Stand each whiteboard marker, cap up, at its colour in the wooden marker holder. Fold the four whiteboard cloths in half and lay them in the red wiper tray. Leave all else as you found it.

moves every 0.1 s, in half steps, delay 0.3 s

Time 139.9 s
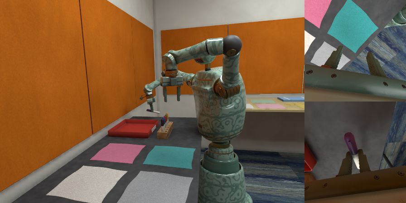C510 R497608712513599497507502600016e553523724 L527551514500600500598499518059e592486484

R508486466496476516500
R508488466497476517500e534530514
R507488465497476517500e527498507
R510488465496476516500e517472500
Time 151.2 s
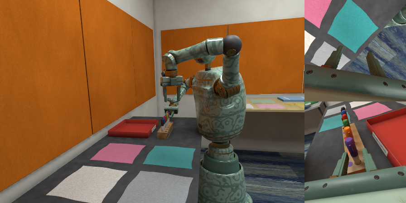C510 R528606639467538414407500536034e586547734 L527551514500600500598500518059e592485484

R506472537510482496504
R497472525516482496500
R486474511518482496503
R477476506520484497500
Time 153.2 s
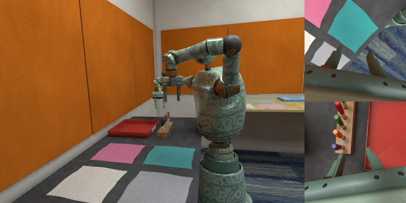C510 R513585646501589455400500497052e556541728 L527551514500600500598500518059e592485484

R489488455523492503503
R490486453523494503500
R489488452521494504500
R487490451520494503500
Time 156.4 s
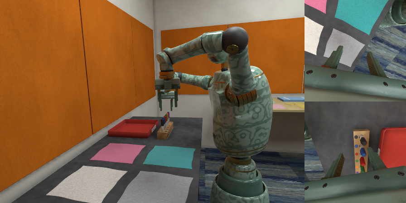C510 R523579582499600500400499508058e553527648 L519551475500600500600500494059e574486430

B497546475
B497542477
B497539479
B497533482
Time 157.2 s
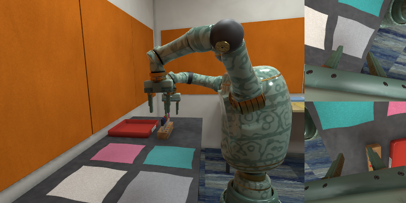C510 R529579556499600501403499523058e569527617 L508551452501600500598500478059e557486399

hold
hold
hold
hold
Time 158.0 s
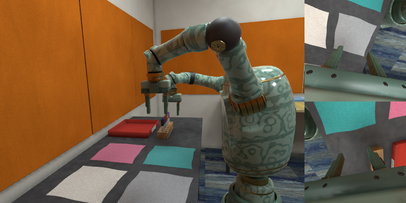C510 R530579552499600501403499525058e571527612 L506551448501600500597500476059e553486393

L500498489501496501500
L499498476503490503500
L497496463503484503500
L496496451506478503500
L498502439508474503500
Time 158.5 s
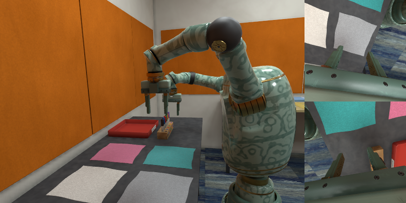C510 R530579552499600501403499525058e571527612 L506551447500600501597500477059e554486392

L501508431510470501500
L505514429513468501500
L510524434516466499500
L511538443518466496500e532580436
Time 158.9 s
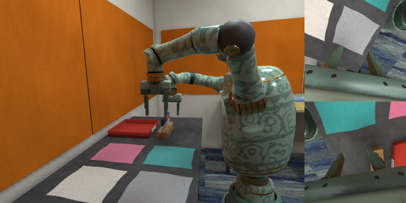C510 R530579552499600501403499525058e571527612 L505551436497600505600503493059e559490383

L514550458520468494500e525596441
L514560477523472491500e515606450
L511568503525478489500e501610465
L507574527524486487500e483616480
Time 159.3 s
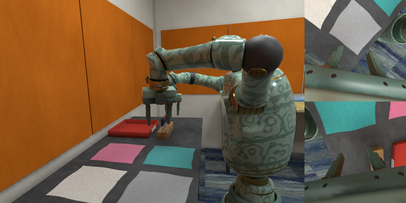C510 R530579552499600501403499525058e571527612 L507556422495598517598502519059e568504369

L504574549523496486500e467616493
L502570572520504486500e452608511
L502564592516510487500e439600527
L504554606510516490500e427584543
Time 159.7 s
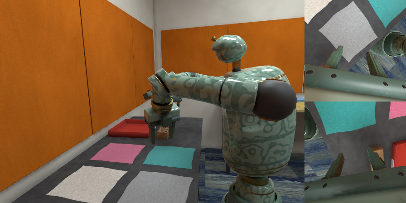C510 R530579552499600501403499525058e571527612 L509571421498594535593489535059e569529361

L509546616506522494500e420566555
L513536620500528497500e412544565
L517528616494530500500e412522574
L521520609490532504500e415504579
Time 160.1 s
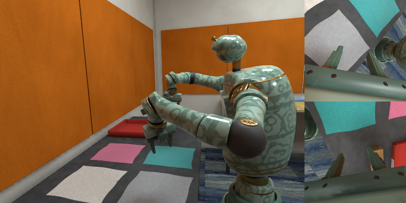C510 R530579552499600501403499525058e571527611 L509586440510588546593476527059e555551366

L524516598486532509500e421490582
L524514581483530514500e432476579
L523512568480528517500e441466579
L520510554479524518500e451458575
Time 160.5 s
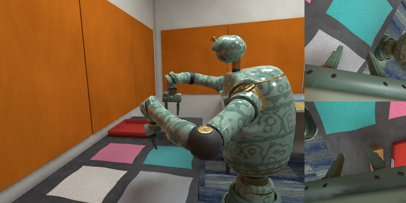C510 R530579552499600501403499525058e571527612 L512593466520590539597476505059e535557383

L513510541479522518500e461456568
L506508528479518518500e469456562
L503506520482516518500e477458554
L501504513484512516500e485464541
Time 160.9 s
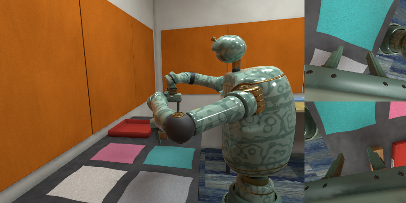C510 R530579552499600501403499525058e571527612 L516596482516597520598486487059e521550401

L499504507487510513500e490470533
L497502503492506509500
L499500501496504504500
hold
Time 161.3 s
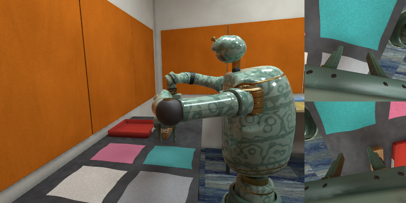C510 R530579552499600501403499525058e571527612 L517598487506600506597496477059e516541413

hold
R501504496 L501500501
R501512493 L501502501
R500524486 L501508499
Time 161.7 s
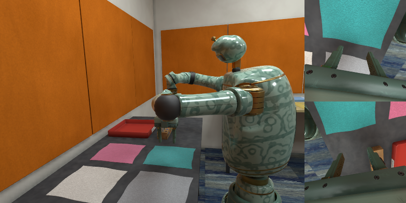C510 R530579552499600501403499525058e571527612 L516598488501600500596499473059e515539416

R501534479 L501512499500500503497
R501548473 L501520501
R500560469499502499500 L503526503
R500564469 L501530504
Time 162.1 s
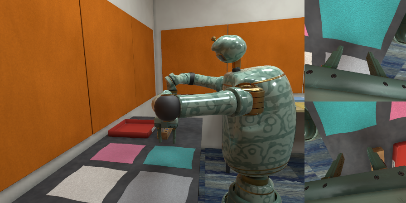C510 R530582550499600501403499526058e569529611 L516599488501600500596499473059e515540416

R501566470499500501497 L501532504500498500500
R501568476499500501500 L503534503
R501570479 L503538503
R501568482 L501540504
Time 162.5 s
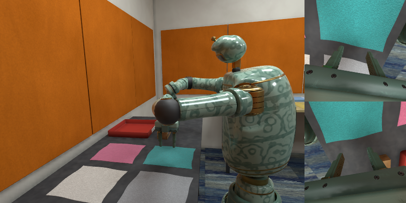C510 R530594544500600500404500526058e564537607 L516605488499600500596500473056e515543417

R503568483 L501542504
R503558489 L501538501
R501544493 L503530503
R501528496 L503522503
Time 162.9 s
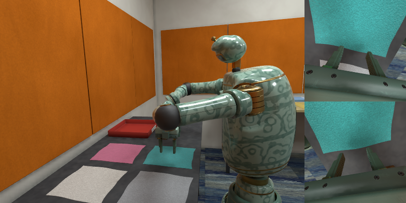C510 R530610539500600500404500527055e562547603 L517614489500600500597500474056e515549418

R500516497 L501512501
R501508499
L500500500
L500500500
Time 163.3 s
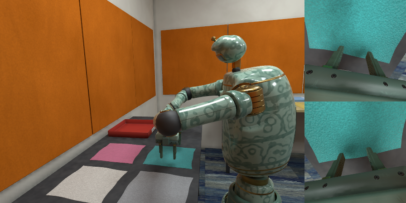C510 R530621537500600500404500527055e561554601 L517621490500600499597500474056e516554419

hold
hold
R500502500 L500502500
R500508500 L500508500
R500516500 L499516501
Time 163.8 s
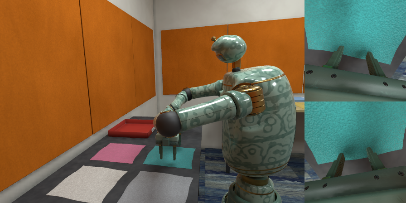C510 R530622537500600500404500527055e561555601 L517622490500600500597500474056e516554419

R501522501 L497520500
R501518501 L497518500
R500510500 L499512501
L500504500
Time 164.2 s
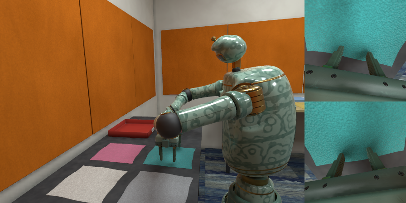C510 R530625537500600500404500527055e561556601 L516624490500600499597500474056e516556420

hold
hold
hold
R501500501
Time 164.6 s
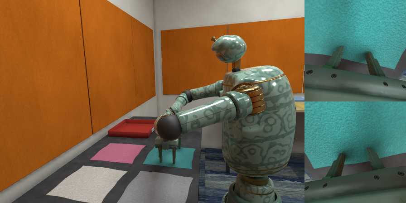C510 R529627537500600500404500527055e562558601 L516627490500600499597500474056e516558420

R501504501 L500502500
R501504499 L500504500
R501504499 L503504500
R501506499 L503504500
L500506500
L500506500
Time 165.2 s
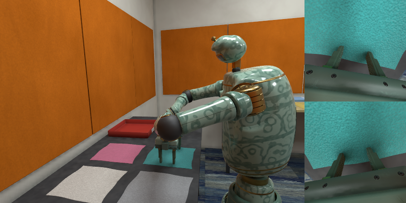C510 R530627537500600500404500527055e562559601 L516627490499600499597500474056e516558420

R501504499 L500506500503500500497
R501504499500500500496 L500506500503500500494
L500506500500500500500
L499504499
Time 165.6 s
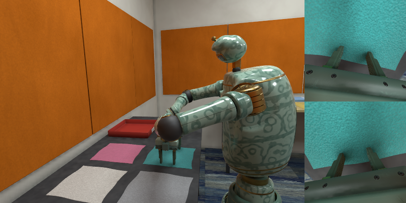C510 R530627537500600500404500526055e562559600 L516628490499600499597500474056e517558420

hold
R500504500499500501494 L500504500500500500494
hold
hold
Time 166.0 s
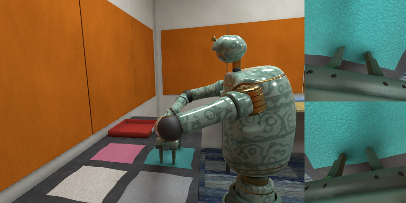C510 R530627537500600500404500526052e562559600 L516628490500600500597500474051e517559420

hold
R499504501500502500494 L500504500500500500495
hold
hold
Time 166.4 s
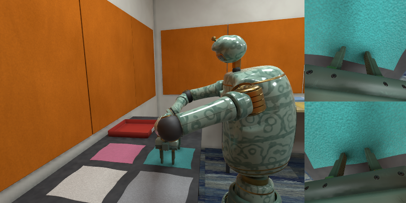C510 R530627537500600500403500526047e562559601 L516628490500600500597500474046e517559420

hold
R499506501501500501495 L499504499500500500494
hold
R500504500500500500500 L500506500
hold
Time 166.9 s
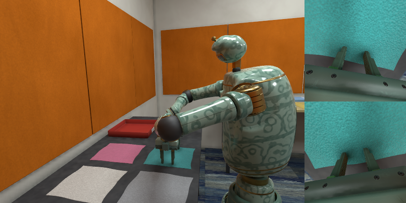C510 R530627537500600500404500527041e562559601 L516628490500600500597500474042e517559420

R500504500500500500494 L500504500500500500494
hold
hold
R500506500
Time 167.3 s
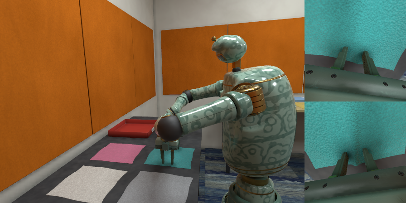C510 R530627537500600500404500527032e562559601 L516628490499600499596500474032e517559420

R500504500500500500494 L499504499501500499494
hold
R499506501 L499506499
hold
R499504501500500500494 L499504499500500500494
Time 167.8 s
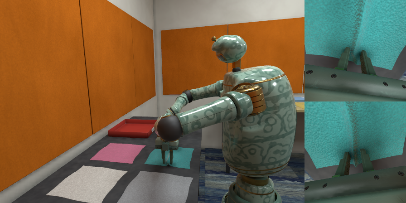C510 R530627537500600500404500527027e562559600 L516628490500600500596500474026e517559420

hold
L500506500
hold
R500506500500500500495 L500504500500500500494
hold
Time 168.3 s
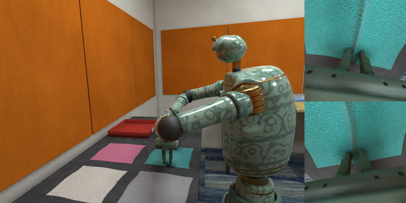C510 R530627537500600500404500527021e562559600 L516628490500600500596500474021e517559420

R501504501
hold
R500504500500500500494 L501506499500500500494
R500506500
L500504497
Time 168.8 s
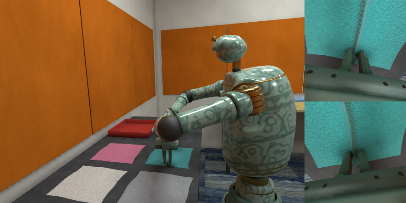C510 R530627537500600500404500527017e562559600 L516628490500600500596500474017e517559420

hold
R501504501500500500496 L500506500500500500496
hold
hold
L501504499
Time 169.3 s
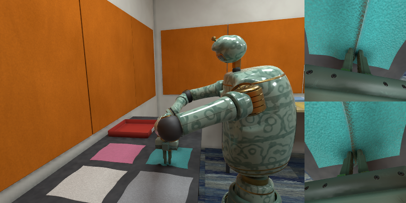C510 R530627537500600500404500527012e562559600 L516628490500600500596500474011e517559420

R500506500
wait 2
R501504501 L500506500
hold
R500504500500500500495
R500506500
L500504500
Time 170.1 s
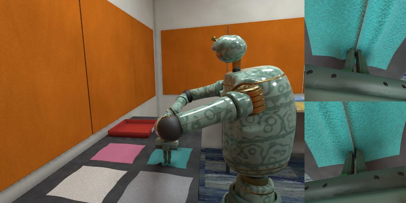C510 R530627537500600500404500527007e562559600 L516628490499600500597501474007e517559420

hold
R501504501
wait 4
R500506500
L500506500
hold
hold
R501504501 L500504500
hold
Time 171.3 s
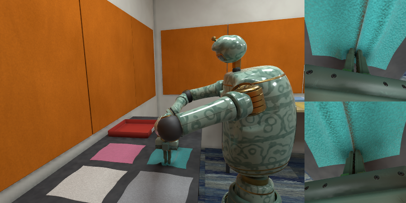C510 R530627537500600500404500527002e562559600 L516628490499600500597501474007e517559420

hold
hold
R500506500
hold
hold
R501504501 L500506500
hold
hold
R500506500 L500504500
hold
hold
R501504501
hold
L500506500
hold
R500506500 L500504500
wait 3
R501504501
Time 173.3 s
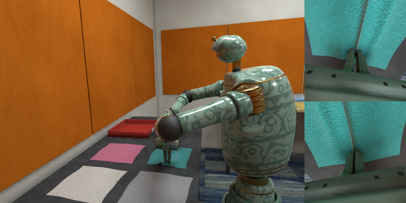C510 R530627537500600500404500527002e562559600 L516628490499600500597501474007e517559420

L500506500
hold
R500506500
L501504499
hold
hold
R501504501 L500506500
hold
L500504500
hold
R500506500
hold
hold
R501504501
L500506500
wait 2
L499504499
R500502500
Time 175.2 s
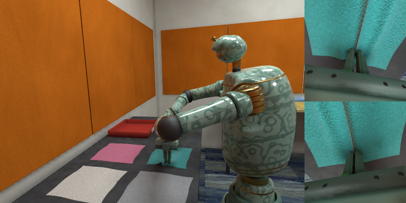C510 R530627537500600500404500526002e562559600 L516628490499600500597501474007e517559420

L500502500
R501498501 L500500500
R501494501 L500494500
R499490501 L501490499
R500486500 L500486497500500500495
R500482500 L500482497
R501480501 L500480500
